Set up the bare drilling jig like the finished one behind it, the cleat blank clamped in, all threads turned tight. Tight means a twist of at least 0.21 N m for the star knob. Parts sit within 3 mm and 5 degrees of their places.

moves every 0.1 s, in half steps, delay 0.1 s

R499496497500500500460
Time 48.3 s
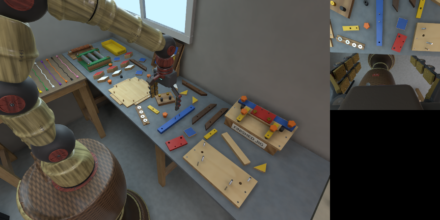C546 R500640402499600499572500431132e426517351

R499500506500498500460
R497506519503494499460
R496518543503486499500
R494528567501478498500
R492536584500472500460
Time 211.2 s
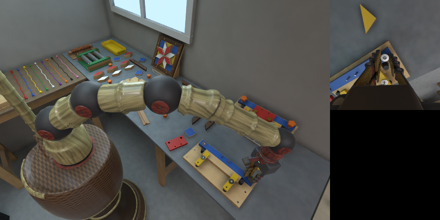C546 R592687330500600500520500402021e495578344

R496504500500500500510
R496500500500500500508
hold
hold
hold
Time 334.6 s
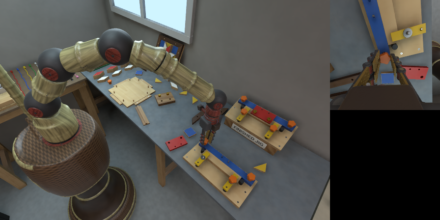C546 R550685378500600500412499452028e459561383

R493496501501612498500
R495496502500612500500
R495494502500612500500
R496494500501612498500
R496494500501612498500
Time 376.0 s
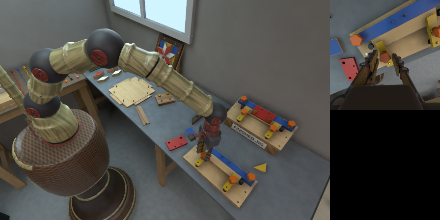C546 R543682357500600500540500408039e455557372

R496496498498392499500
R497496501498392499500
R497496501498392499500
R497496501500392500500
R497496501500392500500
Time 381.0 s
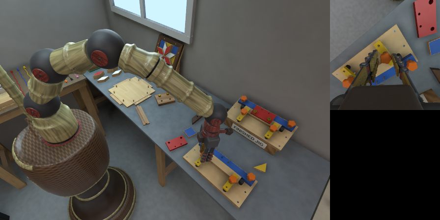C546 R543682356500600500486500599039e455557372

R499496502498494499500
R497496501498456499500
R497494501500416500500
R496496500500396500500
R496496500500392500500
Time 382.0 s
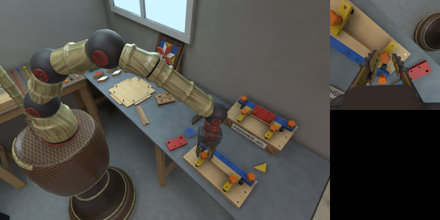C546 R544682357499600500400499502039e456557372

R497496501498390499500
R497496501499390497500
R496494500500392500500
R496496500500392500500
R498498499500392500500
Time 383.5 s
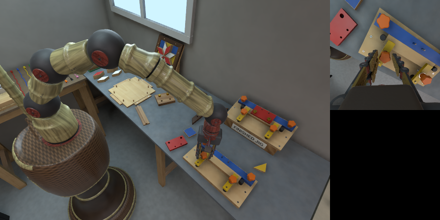C546 R543682357500600500599500484039e456557372

R497496501500390500500
R497498501500392500500
R497496501498392499500
R497494501498398499480
R496494500500430500500
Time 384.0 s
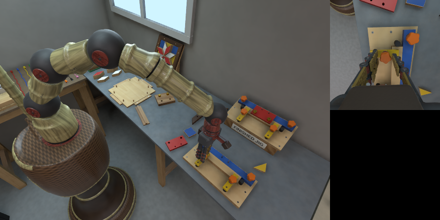C546 R544682357500600499567501574039e456557372

R496496498500466500500
hold
R497496501501498498500
hold
hold
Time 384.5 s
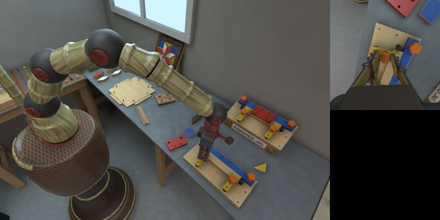C546 R544682357500600500547500588030e455557372

hold
hold
R495496497500546500500
R495496497502590501500
R495496497502608501500
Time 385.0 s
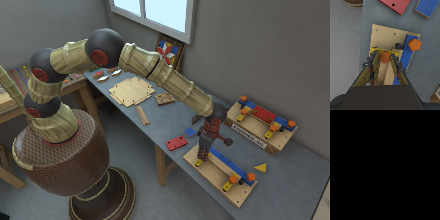C546 R544682357500600500557500582029e455557372

R496496498502610501500
R496496498500612500500
R496496498500612500500
R496496498500612500500
R496496498500612500500
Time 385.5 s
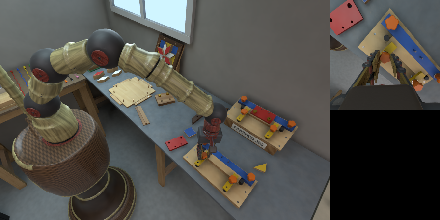C546 R544682357500600500599500486029e455557372

R496496498502612501500
R496496498502612501500
R496496498502612501500
R496496498502612501500
R496496498503612499500
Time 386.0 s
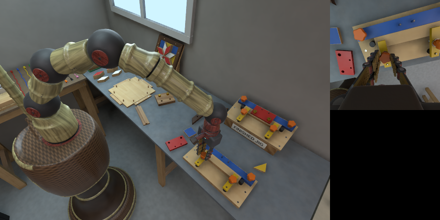C546 R544682357500600500541500409029e456557372

R496496498503612499500
R496496498503612499500
R496496498502612501500
R496496498503612499500
R495496497501612498500
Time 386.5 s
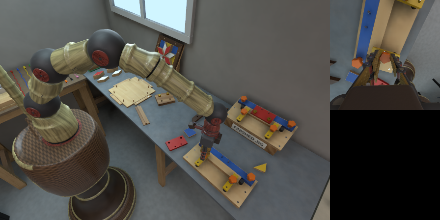C546 R544682357499600500453499412029e456557372

R495496497501610498500
R495496497501610498500
R495496497501612498500
R495496497501612498500
R495496497500612500500
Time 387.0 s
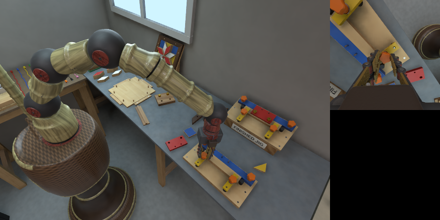C546 R544682357500600500400500503029e456557372

R495496497500612500500
R495496497500612500500
R495496497500612500500
R495496497500612500500
R495496497500604500510
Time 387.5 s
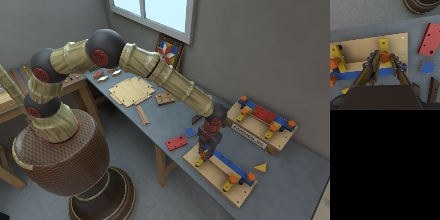C546 R544682357500600500449500586029e455557372

R495496497500566500500
R495496497500526500500
hold
hold
hold
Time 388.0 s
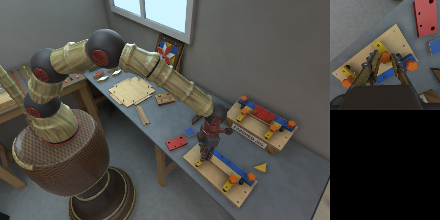C546 R543682357500600500486500599035e455557372

R499496502500492500500
R499496502500454500500
R497496501500414500500
R496496500500392500500
R496496500500388500500
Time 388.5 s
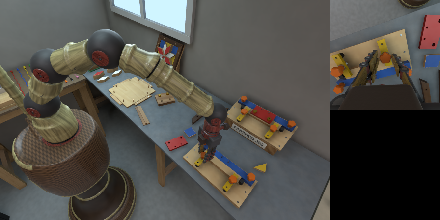C546 R544682357499600500447500585039e456557372

R497496501500388500500
R497496501500388500500
R497496501500388500500
R496496498500388500500
R496496498500388500500
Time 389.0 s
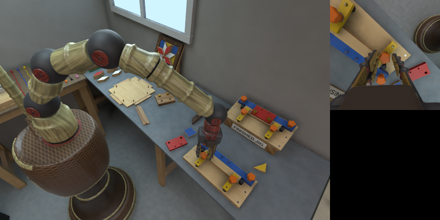C546 R544682357499600500400499508039e456557372

R498496499501388498500
R497496501501388498500
R496496500498388499500
R496496500498388499500
R497496501498388499500
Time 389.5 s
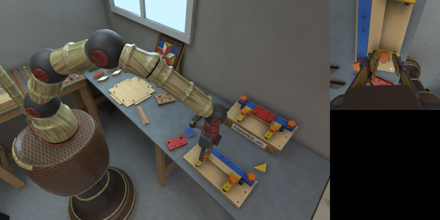C546 R543682357500600500451500413039e455557372

R498496499500388500500
R497496501500388500500
R497496501498388499500
R497496501498394499480
R496496500500428500500
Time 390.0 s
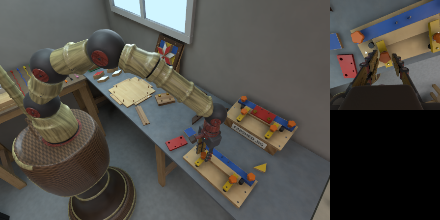C546 R544682357500600500549500413039e455557372

R496496498500466500500
R498496499500488500500
hold
hold
hold
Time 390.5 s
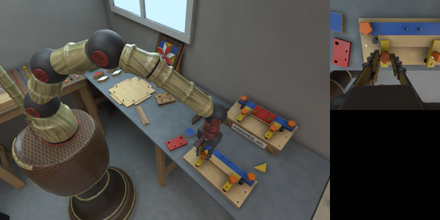C546 R543682357499600500569501428029e456557372

hold
hold
R498496499500544500500
R498496499500588500500
R498496499500608500500
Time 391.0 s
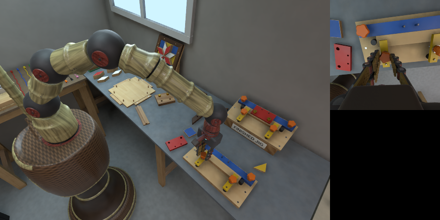C546 R543682357499600500553501415029e456557372

R498496499500608500500
R498496499500608500500
R498496499500610500500
R499496497500610500500
R497496496501608498500
